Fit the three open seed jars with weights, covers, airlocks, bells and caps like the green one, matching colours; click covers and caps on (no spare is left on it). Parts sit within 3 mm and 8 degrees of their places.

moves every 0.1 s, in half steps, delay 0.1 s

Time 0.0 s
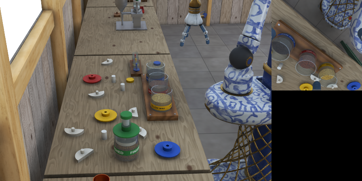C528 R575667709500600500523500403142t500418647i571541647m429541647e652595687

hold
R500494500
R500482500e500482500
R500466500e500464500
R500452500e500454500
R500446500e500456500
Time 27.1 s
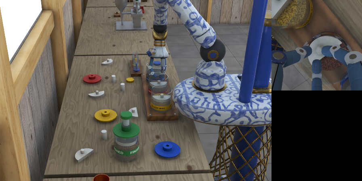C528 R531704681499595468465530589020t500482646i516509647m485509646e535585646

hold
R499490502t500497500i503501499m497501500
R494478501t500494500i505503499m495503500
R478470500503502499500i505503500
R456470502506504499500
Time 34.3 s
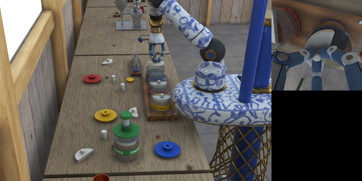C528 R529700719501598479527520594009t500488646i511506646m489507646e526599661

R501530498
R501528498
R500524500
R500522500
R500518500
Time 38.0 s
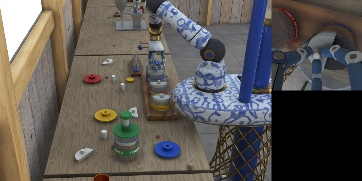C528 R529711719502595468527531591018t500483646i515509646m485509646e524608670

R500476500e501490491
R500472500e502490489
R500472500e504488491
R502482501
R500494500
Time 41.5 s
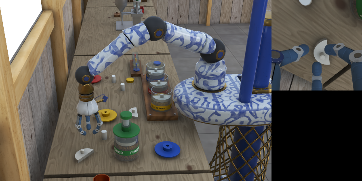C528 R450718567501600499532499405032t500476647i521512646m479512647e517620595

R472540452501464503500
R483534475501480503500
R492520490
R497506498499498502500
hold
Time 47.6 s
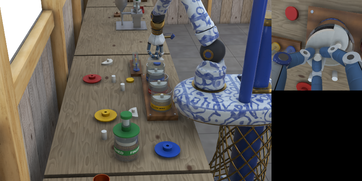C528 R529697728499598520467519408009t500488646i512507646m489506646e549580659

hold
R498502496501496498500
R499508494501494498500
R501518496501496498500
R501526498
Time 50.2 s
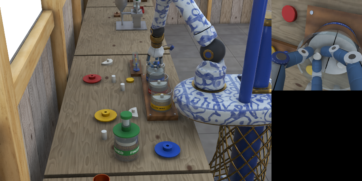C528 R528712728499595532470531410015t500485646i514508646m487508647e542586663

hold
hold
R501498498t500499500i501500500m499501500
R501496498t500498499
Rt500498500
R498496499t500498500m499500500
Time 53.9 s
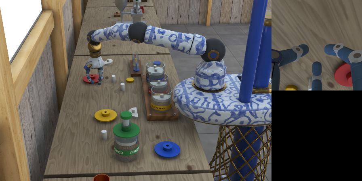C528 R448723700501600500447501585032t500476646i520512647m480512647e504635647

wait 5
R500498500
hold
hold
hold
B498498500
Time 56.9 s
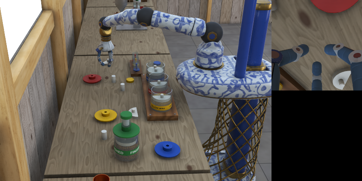C528 R457723763501600500447501585032t500476646i520512647m480512647e514635707

B497450500
B498453500
B498458500
B498463500
B498470500
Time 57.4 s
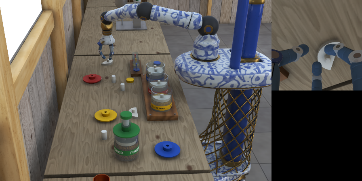C528 R457723790501600500447501585032t500476646i520512647m480512647e514635738

B499477500
B500484500
B500492500
hold
hold
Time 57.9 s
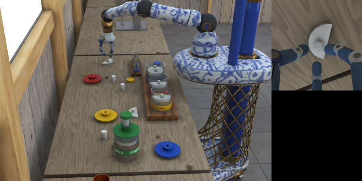C528 R457723798501600500447501585032t500476646i520512647m480512647e513635745

hold
hold
R494520501
R491540503502502501500
R493546503
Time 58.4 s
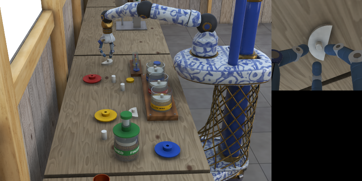C528 R457726798501600500447500585032t500476646i520512647m480512647e513637745

R499534502
R500520500
hold
hold
hold
hold
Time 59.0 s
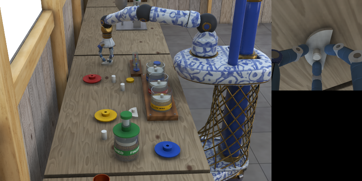C528 R456732798500600500448500585032t500476646i520512647m480512647e513642747

R500500500t500502501i498498500m503498500
R500502500t500504501i496497500m505497500
Rt500505500
Rt500506500i495498500m505497500
Rt500506500i495498500m505497500
Rt500505500i495498500m505497500
Rt500506500i495497500m505497500
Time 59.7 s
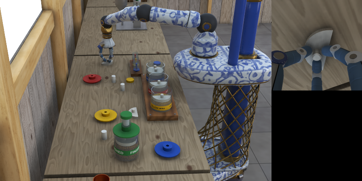C528 R456732798500600500448500585018t500483647i515509647m486509647e513642747

Rt500506500i495497500
Rt500505498i495496497m506496497
Rt500511493i485491490m516490489
R500494500t500515490i480488486m521487485
R500484500t500513492i484490489m518490488
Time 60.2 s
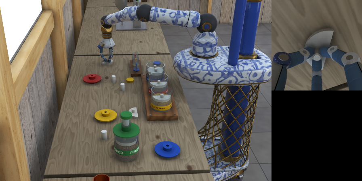C528 R456732798500600500448500585011t500487647i512507647m489507647e513642747

R504470498500498500500t500514492i483490489m519490488
R507456490500494500500t500516491i480488486m521489485
R520442470502482501500t500517490i479488485m522488484
R536434449503470499500t500518490m523487484
R551432426504456498500i478487485e524402410
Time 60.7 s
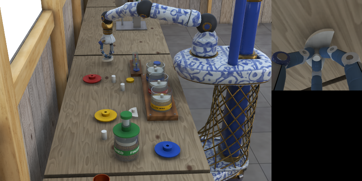C528 R458723795500600501442499582009t500487646i511507646m489506646e514633742

R563434412506446499500i478487484m523487483e536396402
R570440402507440497500
R574446395506438494500
R574454395504438493500
R574458395504438493500
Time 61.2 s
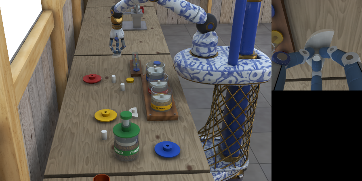C528 R474707772498600506411496545009t500487646i511507646m489506646e525605718

R573462393507436493500
R573464393507436493500e591436445
R573468393506436492500
R577470390507434490500
R577474390507434490500
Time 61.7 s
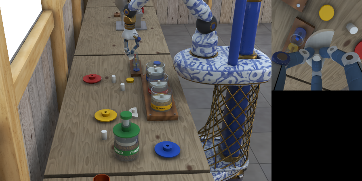C528 R496697740498599511402501481009t500487646i511507646m489506646e555582702

R577476390507434490500
R574480391508436488500
R574484391508436488500e577476496
R576490389506434487500e566482498
R575498394506438487500
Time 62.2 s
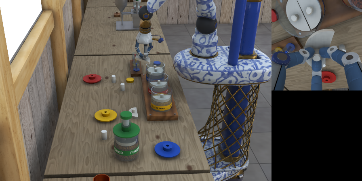C528 R516692711498598517431511429009t500487646i511507646m489506646e577573700

R566508407505444489500
R552516424504456491500
R534522448503472492500
R519526472501484496500
R508518488
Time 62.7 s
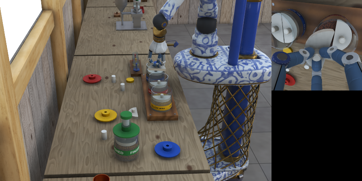C528 R529695692498598521464519409009t500487646i511507646m489506646e582574697

R502506497498498499500
hold
hold
R500502500498492499500
R500510500496484499500
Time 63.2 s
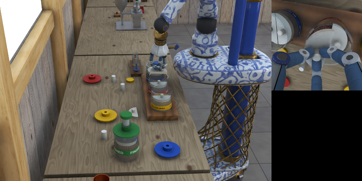C528 R531697690499598521468519407009t500487646i511507646m489506646e582575695

R500518500496486499500
R499524502m524488483
R499530502
R500532500
R502528501
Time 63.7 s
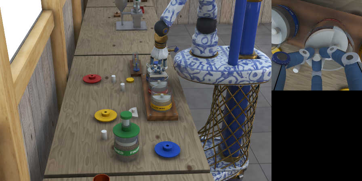C528 R530703690497598518476517405009t500487646i511507646m490506646e579576693

R501524503
R499522502
R500518500
R500514500
R500512500
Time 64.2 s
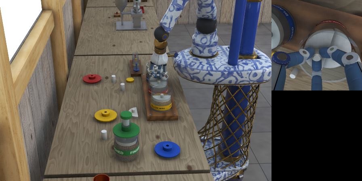C528 R530710690497598518475517405009t500487646i511507646m490506646e575580688

R500510500
R501506498
R500502500
R500500500
hold
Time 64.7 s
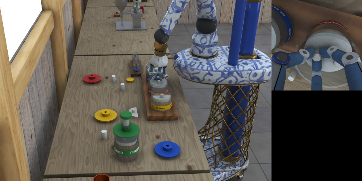C528 R530712690497598518475517405009t500487646i511507646m490506646e573581687

hold
R500500500502500501500t500514493i483490489m518491488e508504488
R499500502506500502500t500505498i494496497m507497497e512508482
R499500502512500501500t500499500i501500500m499500500
R499500502514500500500t500499500i501501500m499501500
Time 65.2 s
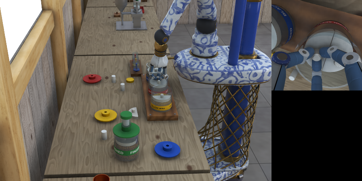C528 R530712690497597523475521405011t500486647i512507646m489507647e575583683

R501500503516500501500t500499500i501501500m499501500
R502500501515500503500t500500499
R500500500509500501500t500500499m500500499
hold
hold
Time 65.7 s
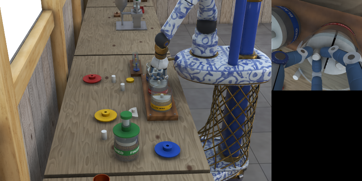C528 R530712691497595532475530408015t500484646i513508646m487508647e578586678

hold
Rt500501499i501500500
hold
Rt500499499i503501500m499501500
R500498500
R501496498t500499500
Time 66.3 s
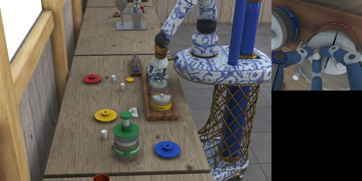C528 R530712691497595532475530408016t500483645i514508646m487508646e578586678

Rt500500501m498501500
R500494500t500499501
R500490500
R500484500
R500478500
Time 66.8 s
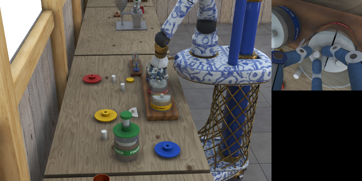C528 R530710691496595532475530408020t500482646i516509646m485509646e579585679

R500472500
R500470500
R500478500
R500490500
hold
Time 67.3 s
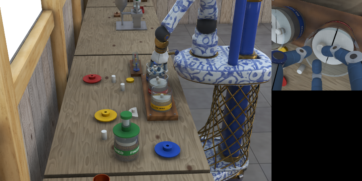C528 R530704691496595532475530408020t500482646i516509646m485509646e581581683

hold
R500488500t500494500i505503500m495503500
R497476498500498500500
R482468491498488496500
R466468480497474491500
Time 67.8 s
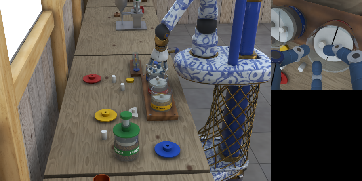C528 R530701690496595532477530407029t500477646i519511646m481511646e582580685

R446480462493456486500e469504503
R430498446489438481500e451518491
R422518429487426480500
R424532419484418480500
R433544410482414483500
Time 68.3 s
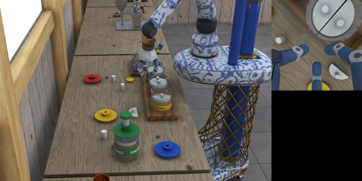C528 R513700676498598522531521407031t500476646i521512646m480512646e572582685

R443552405481414485500
R454560400482416488500
R464566402481422492500e437560480
R477564415483436496500
R488560432487452498500
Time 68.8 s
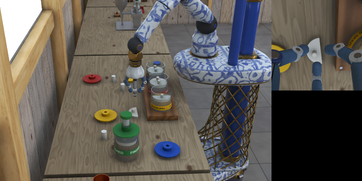C528 R499715651500600506588503453031t500476646i521512646m480512646e552597681

R494552455491468499500
R498540477494484501500
R501520491497494501500
hold
R500500500
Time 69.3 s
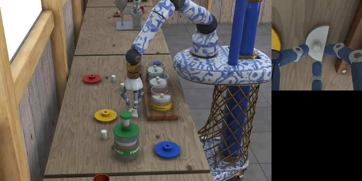C528 R498725642500600501596500472031t500476646i521512646m480512646e545606678

hold
R500502500
R500514500
R498526499497500501500
R498532499
R500532500500500500500
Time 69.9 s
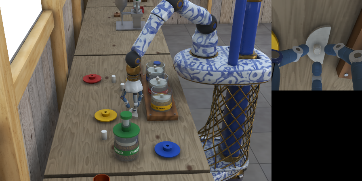C528 R498728642500600500596500472031t500476646i521512646m480512646e544608677

R500520500
hold
hold
hold
Rt500502500i498499500m502499500
R502502501t500504500i497498500m504498500
